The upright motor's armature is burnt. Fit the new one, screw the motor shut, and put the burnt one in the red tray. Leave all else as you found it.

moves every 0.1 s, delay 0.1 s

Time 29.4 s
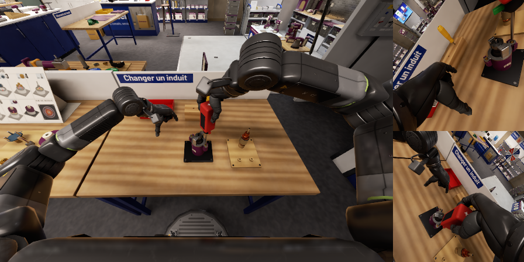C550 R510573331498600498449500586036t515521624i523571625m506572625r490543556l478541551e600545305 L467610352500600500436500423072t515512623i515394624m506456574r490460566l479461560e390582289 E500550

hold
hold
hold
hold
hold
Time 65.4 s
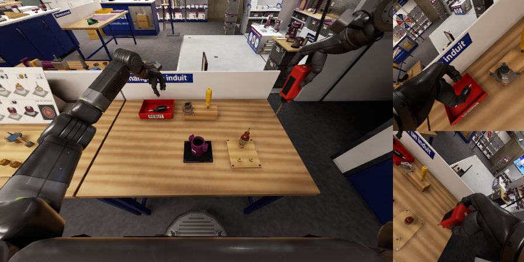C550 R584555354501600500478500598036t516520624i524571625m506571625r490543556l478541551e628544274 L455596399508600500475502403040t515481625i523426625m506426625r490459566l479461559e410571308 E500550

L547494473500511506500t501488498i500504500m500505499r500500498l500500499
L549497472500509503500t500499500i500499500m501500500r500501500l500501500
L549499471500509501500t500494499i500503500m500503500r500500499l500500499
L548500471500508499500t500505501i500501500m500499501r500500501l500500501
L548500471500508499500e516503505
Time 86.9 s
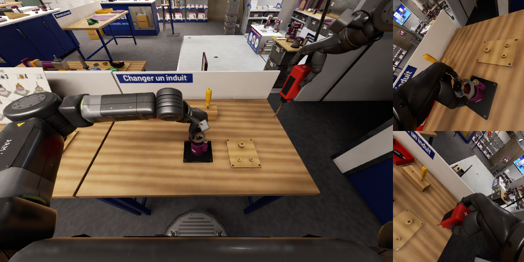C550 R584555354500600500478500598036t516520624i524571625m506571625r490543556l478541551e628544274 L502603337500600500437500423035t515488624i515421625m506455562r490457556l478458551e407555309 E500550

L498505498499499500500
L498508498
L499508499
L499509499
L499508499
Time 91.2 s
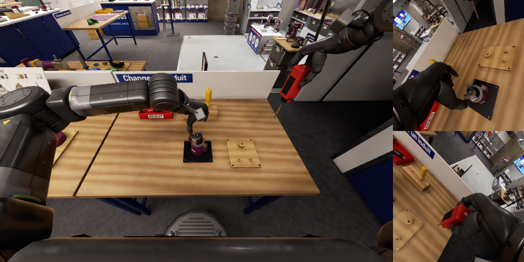C550 R584555354500600500478500598036t516520624i524571625m506571625r490543556l478541551e627544274 L501593338505600501432504427047t515496625i515411626m506456574r490460566l478461560e404551309 E500550

R477499495500495500500 L492496511506515487500
R463500493500491500500 L493497512506515486500
R452500491500488500500 L494498511506515487500
R445501489500486500500 L494497511506515487500
R444501488500485501500 L494498511506515487500
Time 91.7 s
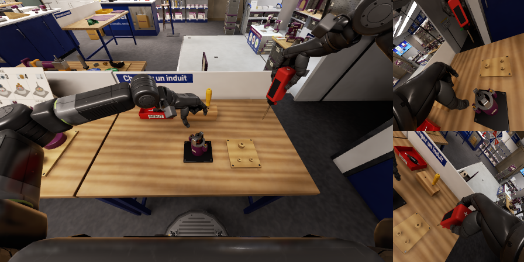C550 R571556352501600500468500595036t516520624i524571625m506571625r490543556l478541551e625544278 L500591344525597506420524445047t515496625i515411626m506456574r490460566l478461560e394558301 E500550

R443501488500485501500 L494498512506515486500
R442501489500485500500 L494498512506515487500
R442501489500486500500 L494498512506515487500
R443502488500486500500 L495498512506515487500
R446502489500486501500 L495498512507515487500
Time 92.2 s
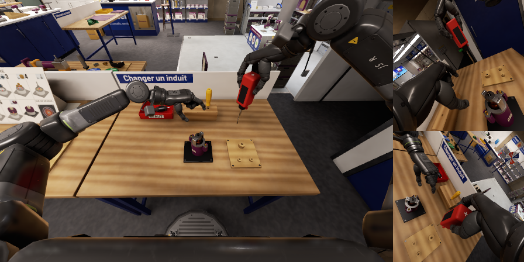C550 R540558346500600500443500582036t516520624i524571625m506571625r490543556l478541551e616544291 L498590351550587505417549472047t515496625i515411626m506456574r490460566l478461560e392569297 E500550

R450501490500487501500 L496497511507515487500
R461500492500490500500e479497518 L496498511506515487500
R473499494501493500500e484495512 L496498510506514488500
R487498496 L497498508505511491500
R496498497500499501500 L499498505504508494500
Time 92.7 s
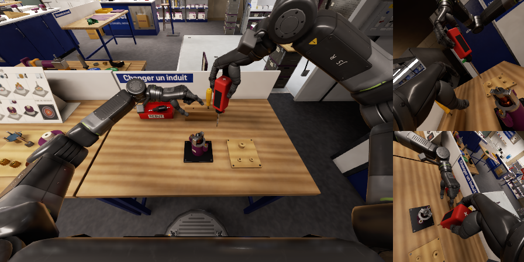C550 R520559343500600500429500570036t516520624i524571625m506571625r490543556l478541551e605542301 L497588357568573499427568498047t515496625i515411626m506456574r490460566l478461560e402582298 E500550

L500499502502504497500
hold
hold
hold
hold
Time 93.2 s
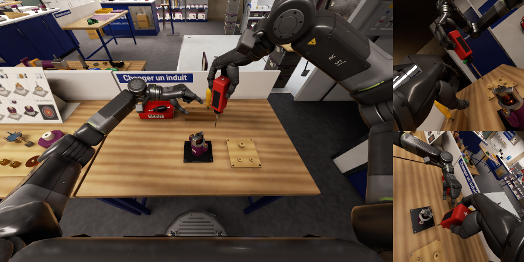C550 R519559342500600500429500570036t516520624i524571625m506571625r490543556l478541551e605542301 L496588358571570497430571503047t515496625i515411626m506456574r490460566l478461560e405584299 E500550

hold
R501498499
L501499499
R501498499
hold
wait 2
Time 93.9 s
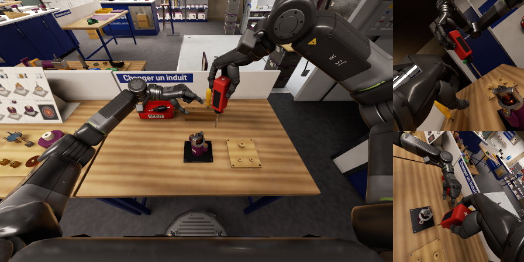C550 R520559343500600500429500570036t516520624i524571625m506571625r490543556l478541551e605542301 L497588358571570497430571503047t515496625i515411626m506456574r490460566l478461560e405584300 E500550

Lt505498501i501497499m500500502
Lt531481499i502482496m500501515r500501505l501500501
Lt552455487i506468489m498472545r498491535l500500516
Lt550433468i508459480m497419544r494449554l493478540
Lt518425454i509466478m499399514r493405531l480436536
Lt491442462m501424486r494411500l481419507
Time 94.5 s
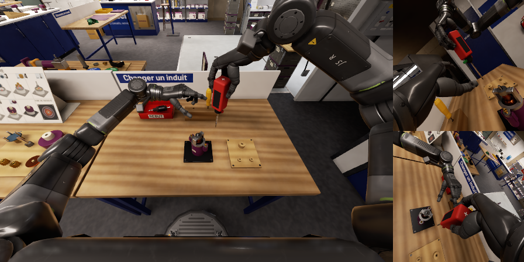C550 R520559343500600500429500570036t516520624i524571625m506571625r490543556l478541551e605542301 L497588358571570497430571503037t568455613i520379615m504428621r488450604l479460580e405584300 E500550

Li504490490r499450482l486444488
Lt489489493i502497497m500493494l497483491
Lt494502506i502506506m500519511r501506504l499499499
Lt493511514i502517515m500575514r503554517l502518511
Lt484518517i502522517m501602477r506594490l513561506
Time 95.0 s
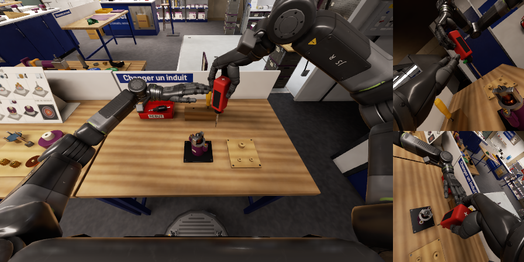C550 R520559343500600500429500570036t516520624i524571625m506571625r490543556l478541551e605542301 L497588358571570497430571503025t559399577i527359600m504358611r483364606l459385592e405584300 E500550

Lt479518512i501524515m501578442r506585450l519577474
Lt483512506r504545443l515555455
Lt490504500i500510505r501508467l507517460
Lt496503501m500500493l503500484
Lt499503500r500499494l501499495
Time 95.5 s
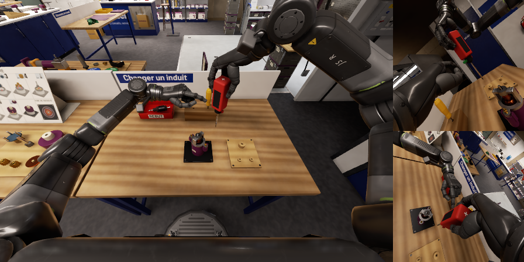C550 R520559343500600500429500570036t516520624i524571625m506571625r490543556l478541551e605542301 L497588358571570497430571503000t534419594i529389621m505460566r490464565l478464561e405584300 E500550

L503498496r500499495l501499496
L508498491t500501500r500500498l500500498
L511499487t499500500r500499499l500500498
L512499486
L511499488
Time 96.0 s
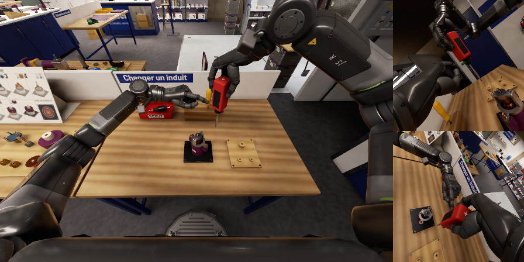C550 R520559343500600500429500570036t516520624i524571625m506571625r490543556l478541551e605542301 L499588356571571497430571503000t533422594i529391621m505460564r490463560l478463555e405585299 E500550

L509499490
L507500492e499498500
L506500492i501498499
L505499494
L502499496
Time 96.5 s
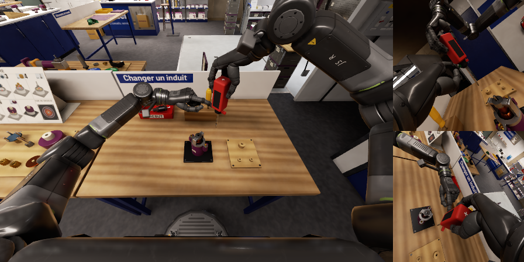C550 R520559343500600500429500570036t516520624i524571625m506571625r490543556l478541551e605542301 L504588351571570497430571503000t532422594i528391622m505460564r490462559l478462554e405586298 E500550

hold
hold
hold
L493499505
L483500511i502497499
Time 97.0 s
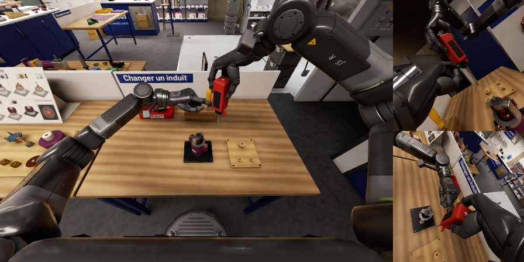C550 R520559343500600499429500570036t516520624i524571625m506571625r490543556l478541551e605542301 L504588351571570497430571503000t532422594i528392622m505460564r490462559l478462554e404586298 E500550

L467504509
R499498498 L455510502i500500501
R496497494500503500500 L448515494499499501500e473501479
R491496488500506500500 L447516490499498503500i499501500e470498476
R485495481500510500500 L456514490498493506500e470494476
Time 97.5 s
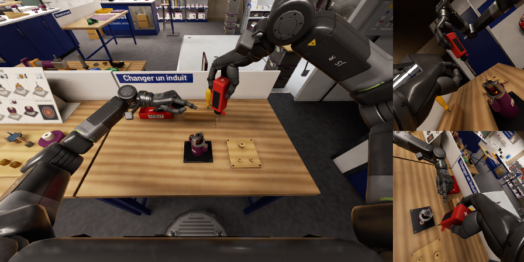C550 R519559342499600500431500572036t516520624i524571625m506571625r490543556l478541551e605542301 L485593353570571497429570502000t532422594i529389622m505460564r490462559l478462554e398586293 E500550

R482495476499513501500 L467513493496489509500
R481500475499515501500 L482510495495486512500
R483508477499514501500 L492508497494486513500
R490517484499508500500 L498506498494485513500
R497522493499503500500 L499506499494485513500
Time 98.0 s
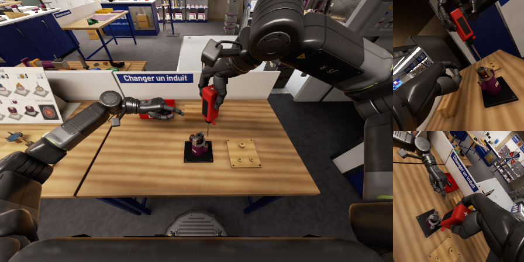C550 R510560331498600499448500585036t516520624i524571625m506571625r490543556l478541551e600537304 L472600351557582504419556482000t532422594i529390621m505460564r490462559l478462554e385582283 E500550

R501522498 L499506499495485513500
R501516499 L499505499495486512500
R501509498 L499505499495485512500
L498506499495485513500
L498506499494485513500
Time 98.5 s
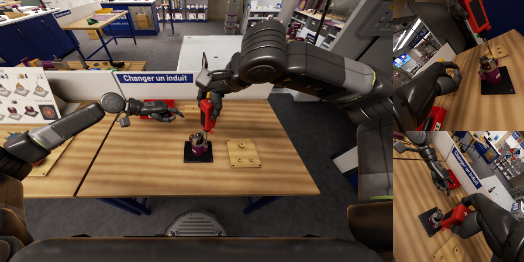C550 R510570330498600498449501586036t516520624i524571625m506571625r490543556l478541551e600542305 L470604351535593508417535456000t532422594i529390621m505460564r490462559l478462554e380572282 E500550

L498507499494485513500
L499507499494485513500
L499507499495485513500e506489512
L499506499495485512500
L498505500495486511500
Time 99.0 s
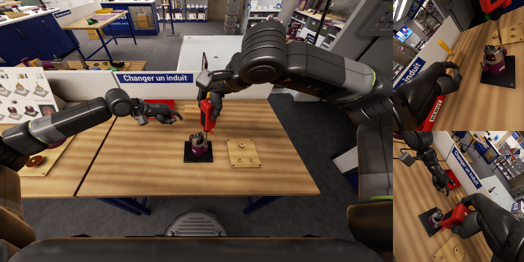C550 R510569330498600498449501586036t516520624i524571625m506571625r490543556l478541551e600542305 L468608351512599504427512433000t532422594i529390621m505460564r490462559l478462554e381565286 E500550

L499504500496489509500
L499503500497493507500
L500501499499496504500
hold
R500498499
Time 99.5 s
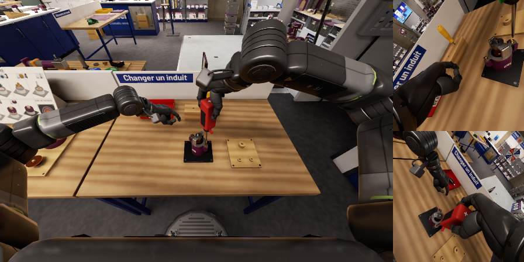C550 R510569330498600498449501586036t516520624i524571625m506571625r490543556l478541551e600542305 L467610351500600500436500423000t532422594i529390621m505460564r490462559l478462554e384563291 E500550

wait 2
R500499499
R499500499
R499501499
R500502499
R501503499
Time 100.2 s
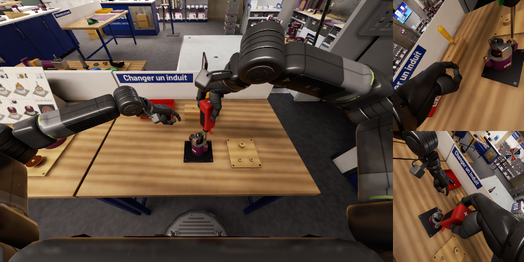C550 R509570330498600498449501586036t516520624i524571625m506571625r490543556l478541551e599542305 L467610351500600500436500423000t532422594i529390621m505460564r490462559l478462554e385563291 E500550

R501503499
hold
hold
hold
R500504499500501500500 L500499499
R500508499
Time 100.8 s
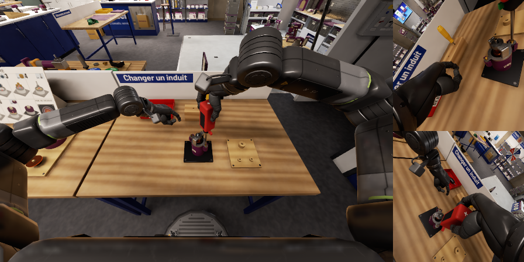C550 R510571331498600498449501586036t516520624i524571625m506571625r490543556l478541551e600543305 L467610351500600500436500423000t532422594i529390621m505460564r490462559l478462554e385563291 E500550

R501509498
hold
R501509499499501500500
hold
R501509499499501499500
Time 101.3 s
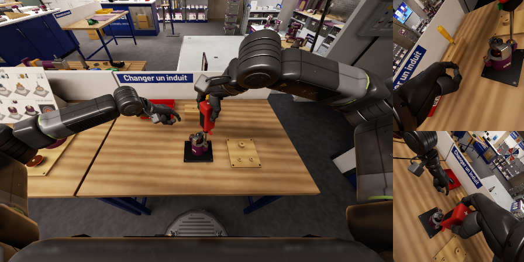C550 R509572331497600499450500587036t516521624i524571625m506571625r490543556l478541551e600544306 L467610351500600500436500423000t532422594i529390621m505460564r490462559l478462554e385563291 E500550

hold
R502509499500501499500
Ri498483495
hold
R501509498499501500500
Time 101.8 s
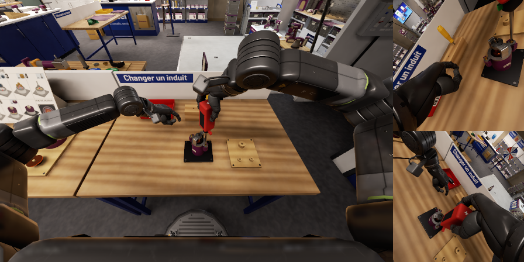C550 R509572331498600499451500587036t515521624i524571625m506572625r490543556l478541551e600543306 L467610351500600500436500423000t532422594i529390621m505460564r490462559l478462554e385563291 E500550

hold
R501509499
R502508499499501499500
R502508499
hold
